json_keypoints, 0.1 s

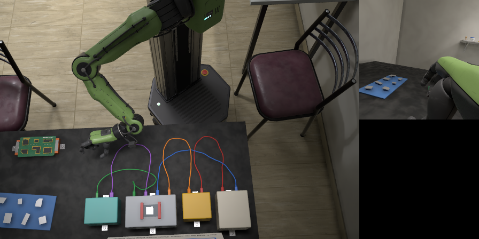R 202 -655 126, 10 -68 -73, -58 -64 51, 42, tips 15 8 118, 15 86 119, 6 44 74, -10 40 66. Base. Camera 742 -588 1471, -31 21 -93, 60 80 -2
{"arm": {"points": [190.0, -574.3, 213.3, 219.9, -635.6, 109.8, 184.0, -675.1, 141.4], "thumb": [15.0, 7.9, 118.1], "index": [15.0, 86.3, 119.2], "middle": [6.4, 43.8, 74.1], "ring": [-10.2, 40.4, 65.6]}, "base": [0.0, 0.0, 0.000]}

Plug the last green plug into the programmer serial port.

{"done": true}
